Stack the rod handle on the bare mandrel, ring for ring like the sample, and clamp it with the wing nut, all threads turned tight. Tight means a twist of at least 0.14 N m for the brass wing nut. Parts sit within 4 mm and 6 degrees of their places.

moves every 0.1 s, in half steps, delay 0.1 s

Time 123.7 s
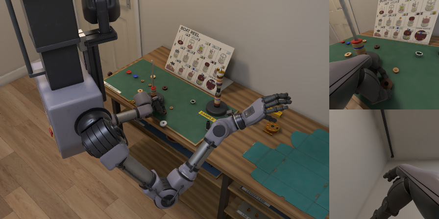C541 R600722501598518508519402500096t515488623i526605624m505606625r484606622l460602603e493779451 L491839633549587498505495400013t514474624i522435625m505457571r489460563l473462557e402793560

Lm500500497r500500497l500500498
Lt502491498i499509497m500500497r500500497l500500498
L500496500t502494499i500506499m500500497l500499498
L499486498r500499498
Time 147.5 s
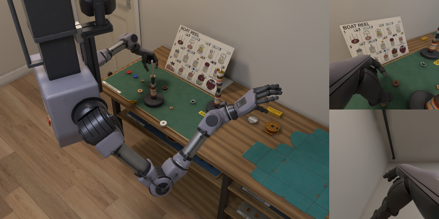C541 R594722517598518508519402500096t515488623i526605624m505606625r484606622l460602603e487779467 L473807696524588458420494441025t515482624i523426626m505457574r489460566l473463559e396759636

B504537500
B502521500
hold
hold
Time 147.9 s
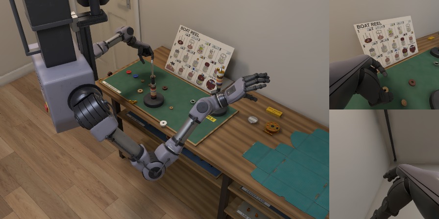C541 R588722533598519508519402499096t515488623i526605624m505606625r484606622l460602603e481779483 L467807713524588458420494441025t515482624i523426626m505457574r489460566l473463559e390759652

hold
hold
hold
hold
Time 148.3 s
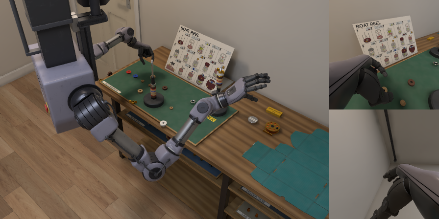C541 R588722532598518508519402499096t515488623i526605624m505606625r484606622l460602603e481779482 L468807712524588458420494441025t515482624i523426626m505457574r489460566l473463559e390759651

hold
L510496493498500501500
L520492483498500504500
L539484468496500508500
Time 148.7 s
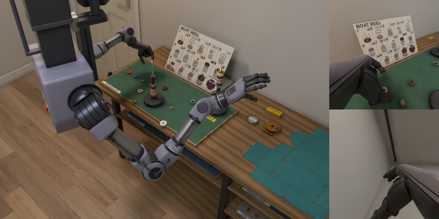C541 R588722532598518508519402499096t515488623i526605624m505606625r484606622l460602603e481779482 L468807711524588458420493441025t515482624i523426626m505457574r489460566l473463559e391760651

L556478454494498512500
L571472441493496515500
L578472433494494516500
L583472427495490518500
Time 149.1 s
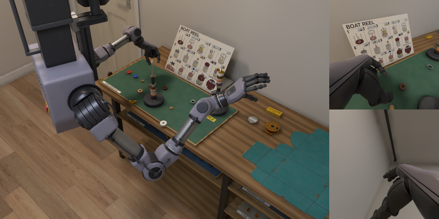C541 R588722532598518508519402499096t515488623i526605624m505606625r484606622l460602603e481779482 L477803704518587455421486440025t515482624i523426626m505457574r489460566l473463559e399763647

L584474424498486518500
L583480420502484520500
L582490421505480521500
L582506418508476519500
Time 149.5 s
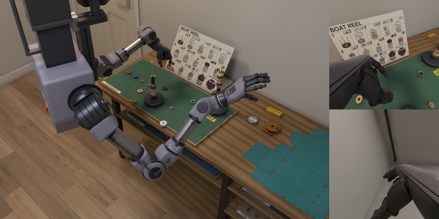C541 R588722532598518508518402499096t515488623i526605624m505606625r484606622l460602603e481779482 L496797686510589455430474433025t515482624i523426626m505457574r489460566l473463559e417767636

L577524422510474515500
L571548426513472508500
L562564435514472500500
L550578443514472488500
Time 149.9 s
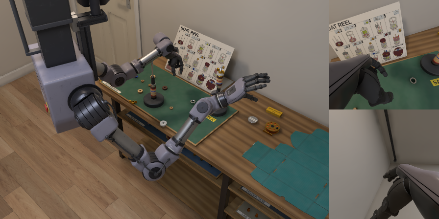C541 R588722532598518508518402499096t515488623i526605624m505606625r484606622l460602603e481779482 L513802669509592463448472419025t515482624i523426626m505457574r489460566l473463559e434769618

L544588447512474479500
L527584459511480473500
L517576469508484470500
L507562478505488472500
